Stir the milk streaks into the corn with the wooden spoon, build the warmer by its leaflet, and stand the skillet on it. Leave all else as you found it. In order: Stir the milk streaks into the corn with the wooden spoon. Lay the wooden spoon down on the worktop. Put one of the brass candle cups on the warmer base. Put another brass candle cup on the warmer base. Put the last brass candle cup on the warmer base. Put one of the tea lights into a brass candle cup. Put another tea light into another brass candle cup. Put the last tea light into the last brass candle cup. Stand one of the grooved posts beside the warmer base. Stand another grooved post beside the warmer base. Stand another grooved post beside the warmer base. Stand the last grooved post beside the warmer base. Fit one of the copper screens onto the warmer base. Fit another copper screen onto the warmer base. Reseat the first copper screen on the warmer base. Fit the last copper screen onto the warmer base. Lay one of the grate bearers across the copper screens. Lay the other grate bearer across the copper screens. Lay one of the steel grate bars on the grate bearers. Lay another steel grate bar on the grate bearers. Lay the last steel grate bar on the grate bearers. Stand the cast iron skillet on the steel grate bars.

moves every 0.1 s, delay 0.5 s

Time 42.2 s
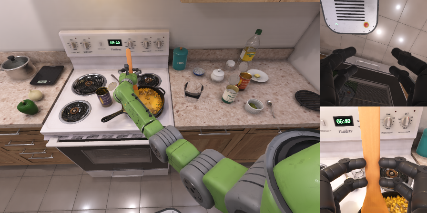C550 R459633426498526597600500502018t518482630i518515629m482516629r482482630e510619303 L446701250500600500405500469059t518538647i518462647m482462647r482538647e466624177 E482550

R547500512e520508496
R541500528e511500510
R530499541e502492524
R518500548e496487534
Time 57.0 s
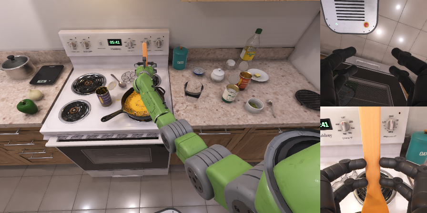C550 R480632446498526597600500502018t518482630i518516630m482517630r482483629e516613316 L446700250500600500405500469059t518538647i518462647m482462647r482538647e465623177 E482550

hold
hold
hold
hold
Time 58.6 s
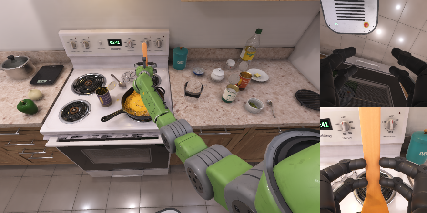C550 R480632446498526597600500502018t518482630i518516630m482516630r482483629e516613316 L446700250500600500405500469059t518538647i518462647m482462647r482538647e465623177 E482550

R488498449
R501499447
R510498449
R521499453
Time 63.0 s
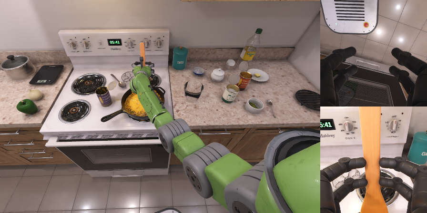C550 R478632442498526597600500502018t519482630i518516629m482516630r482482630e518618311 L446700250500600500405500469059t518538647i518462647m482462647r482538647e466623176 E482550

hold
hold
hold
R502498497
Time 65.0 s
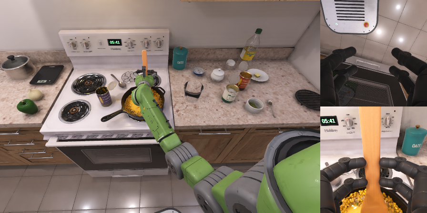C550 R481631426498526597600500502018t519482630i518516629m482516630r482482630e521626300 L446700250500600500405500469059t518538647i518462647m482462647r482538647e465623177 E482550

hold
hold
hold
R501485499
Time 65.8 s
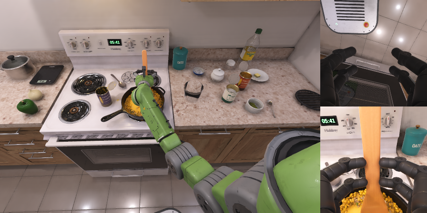C550 R481631426498526597600500502018t519482630i518516629m482516630r482482630e521626300 L446700250500600500405500469059t518538647i518462647m482462647r482538647e465623177 E482550

R525486500485509500500
R537493499479514502500i501476481m501475480r501526483
R547495498476518504500
R552497496477521505500
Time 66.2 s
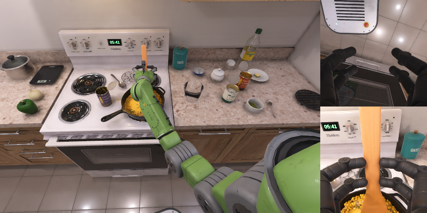C550 R481621426498526597600500502018t519482630i518516629m482516630r482482630e520623302 L446700250500600500405500469059t518538647i518462647m482462647r482538647e465623177 E482550

R554497495479521505500
R554497493481522506500
R554498491483522508500
R553502489485522508500e516478521
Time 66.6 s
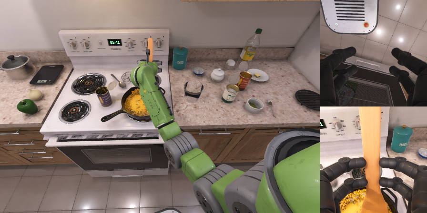C550 R494616426512548587599501486018t519482630i518516629m482516630r482482630e520613310 L446700250500600500405500469059t518538647i518462647m482462647r482538647e465623177 E482550

R552506488486522509500e518483519
R549515487488521509500i501476482m501475481r501526483
R546523486489520509500i501476482m501475481r501526483
R544530485490519509500i501476482m501475480r501526483
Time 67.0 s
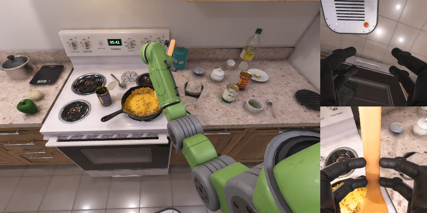C550 R517616423530572562590501456018t519482630i518516629m482516630r482482630e524601319 L446700250500600500405500469059t518538647i518462647m482462647r482538647e465623177 E482550

R541531484492518509500i501476482m501475480r501526483
R539532483493518509500i501476482m501475480r501526483
R538533481494518509500i501476482m501475480r501526483
R538532480495518510500i501476482m501475480r501526483
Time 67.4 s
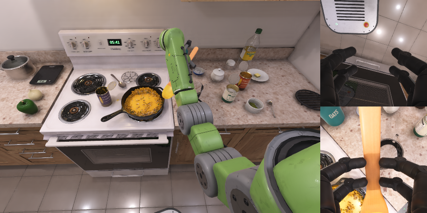C550 R538622418534586537572501431018t519482630i518516629m482516630r482482630e533597325 L446700250500600500405500469059t518538647i518462647m482462647r482538647e465623177 E482550

R537533479495518510500i501476482m501475481r501526483
R536532479496518510500i501476482m501475480r501526483
R535533477497517510500i501476482m501475480r501526482
R534534476498518511500i501476482m501475480r501526482
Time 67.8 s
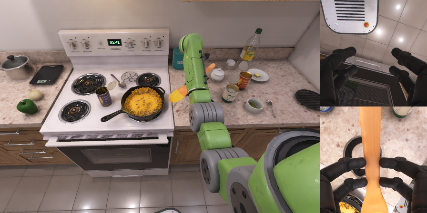C550 R556636411529594518551501414018t519482630i518516629m482516630r482482630e543600325 L446700250500600500405500469059t518538647i518462647m482462647r482538647e465623177 E482550

R532535476498518511500i501476482m501475480r501527482
R527537478499515509500i501476482m501475480r501527482
R521537481500512507500i501476482m501475480r501527482
R512531488500507504500i501476482m501475480r501527482
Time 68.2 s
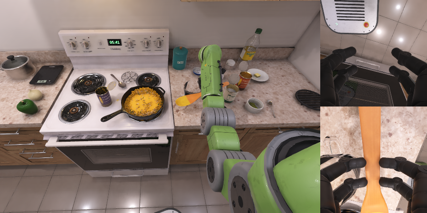C550 R571651402517598505526501403018t519482630i518516629m482516630r482482630e553606323 L446700250500600500405500469059t518538647i518462647m482462647r482538647e465623177 E482550

R504522495500503502500i501476482m501475480r502527482
R500514498i502476482m501475480r502527482
R499508499i502476482m501475480r502527482
R499505499i502476482m502475480r502527482
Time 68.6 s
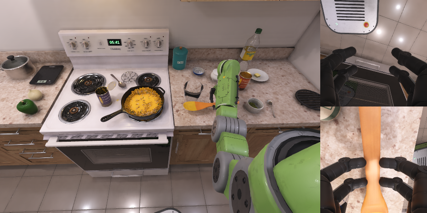C550 R584667392503600500501500400018t519482630i518516629m482516630r482482630e562613318 L445700250500600500405500469059t518538647i518462647m482462647r482538647e464623177 E482550

R500504499t499511494i501481487m501480486r501521488
R500503498t500504498i500493496m500492496r500508497
Rt500499500i500500499m500500501r500500501
Rt500498500i500501500m500501500r500499501
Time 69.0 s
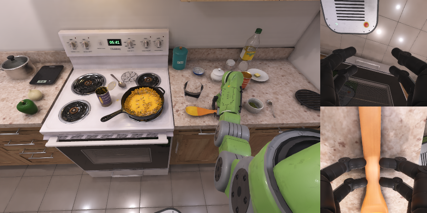C550 R586677390500600500496500400018t519482630i518516629m482516630r482482630e563615317 L445700250500600500405500469059t518538647i518462647m482462647r482538647e464623177 E482550

Rt500498500i500502500m500502500r500498501
Rt500498500i500503500m500503500r500497500
Rt500494501i500507500m500508500r500494500
Rt500495500i500508500m500508500r500494500
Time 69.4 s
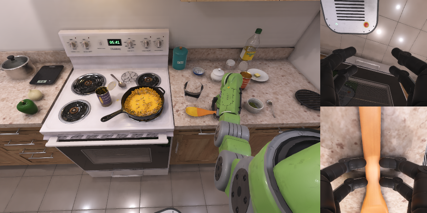C550 R586678391499600500497500400019t519482630i518516630m482516630r482482630e563616317 L445700250500600500405500469059t518538647i518462647m482462647r482538647e465623177 E482550

Rt500496501i500505501m500505501
Rt500498500r500498500
hold
Rr500501500
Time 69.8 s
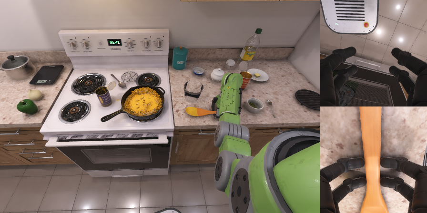C550 R586679390500600500497500400024t519479630i518519630m482519630r482479631e563616317 L445700250500600500405500469059t518538647i518462647m482462647r482538647e464623177 E482550

Rt500501500
hold
hold
hold
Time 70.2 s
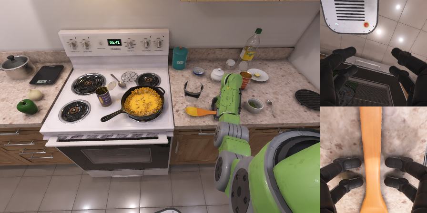C550 R586679390500600500497500400035t519474631i518525630m482525631r482474630e563616317 L445700250500600500405500469059t518538647i518462647m482462647r482538647e464623177 E482550

hold
R498500500
hold
hold
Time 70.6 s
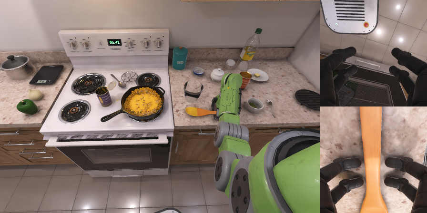C550 R586679390500600500497500400034t519475630i518525631m482525631r482475630e563616317 L445700250500600500405500469059t518538647i518462647m482462647r482538647e464623177 E482550

hold
R499486499
R498471498
R489461497501503500500
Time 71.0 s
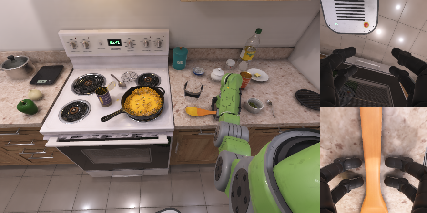C550 R586679391500600500497500400034t519475630i518525631m482525631r482475630e563616317 L445700250500600500405500469059t518538647i518462647m482462647r482538647e464623177 E482550

R478459493501506500500
R464465489501509499500
R454475485500512500500
R449486481500514500500
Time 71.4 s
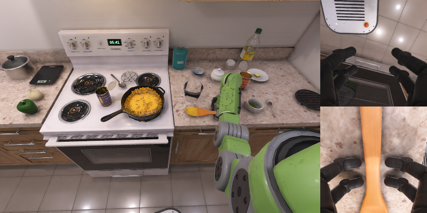C550 R586675391500600500497500400034t519475630i518525631m482525631r482475630e563615317 L445700250500600500405500469059t518538647i518462647m482462647r482538647e464623177 E482550

R448493479500515500500
R449497476501516501500
R450499473501516501500e480508473 Le500501500
R452500470500516501500e482503470 Le500502500
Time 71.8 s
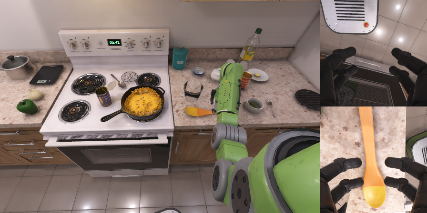C550 R575660387501600502486502401034t519475630i518525631m482525631r482475630e556615312 L445700250500600500405500469059t518538647i518462647m482462647r482538647e464623177 E482550

R453500467500517502500e485501469 Le499501500
R455500464501517502500e488502466 Le499500500
R458500462501517502500e490501464 Le500501500
R461499460501517502500e494502465
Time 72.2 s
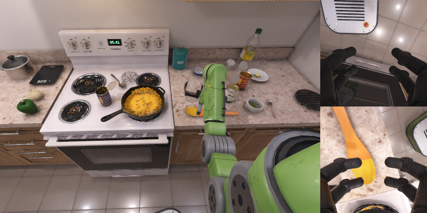C550 R554657378502600504464505407034t519475630i518525631m482525631r482475630e547621301 L446700250500600500405500469059t518538647i518462647m482462647r482538647e465623177 E482550

R463500458501518502500e497501464 Le501501500
R466500455500518503500e500502463
R470500454500518503500e504503465
R473500453501519503500e507503464
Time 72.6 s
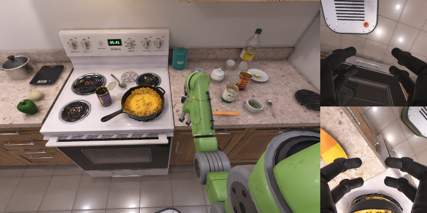C550 R534658364501600506442506419034t519475630i518525631m482525631r482475630e541622286 L446700250500600500405500469059t518538647i518462647m482462647r482538647e465624177 E482550

R477501453500519504500e511502466
R482501455500517504500e514502468
R487500458500516503500e508502483 Le501496501
R491500468499512503500e512503481 Le501496501
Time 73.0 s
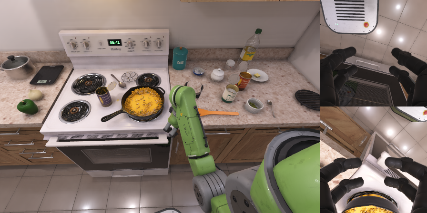C550 R519657346500600508423505437034t519475630i518525631m482525631r482475630e541623271 L446700251500600500405500469059t518538647i518462647m482462647r482538647e465624177 E482550

R497502477499508503500
R511512476498504501500
R523519470496501499500
R529523465495500499500
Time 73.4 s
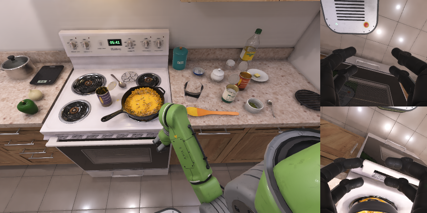C550 R510658327498599510409503459034t519475630i518525631m482525631r482475630e547625257 L446700251500600500405500469059t518538647i518462647m482462647r482538647e465624178 E482550

R531523464496500499500
R530525465496500498500
R527527467496500498500e513504463 Le500500499
R523532470497500499500e511508465 Le500499500
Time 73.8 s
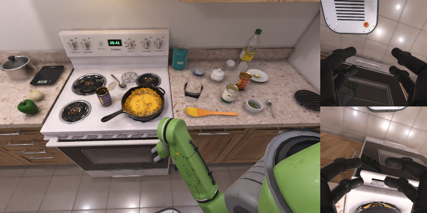C550 R512661315497600509405500469034t519475630i518525631m482525631r482475630e553627247 L446701251500600500405500469059t518538647i518462647m482462647r482538647e465624177 E482550

R519536474498500499500e509504467 Le500498500
R515540476
R513544477
R512545478
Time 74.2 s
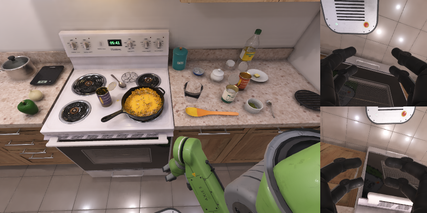C550 R524672300499600503405500469034t519475630i518525631m482525631r482475630e560628230 L445701251500600500405500469059t518538647i518462647m482462647r482538647e465624178 E482550

R511542480
R506525488
R502509496
hold
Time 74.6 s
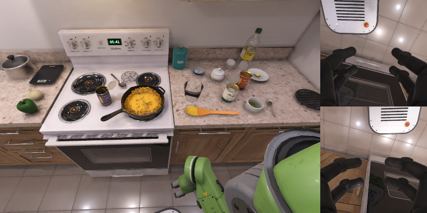C550 R532687288500600501405500469034t519475630i518525631m482525631r482475630e565626217 L446699251500600500405500469059t518538647i518462647m482462647r482538647e465622178 E482550

hold
hold
hold
R500500502
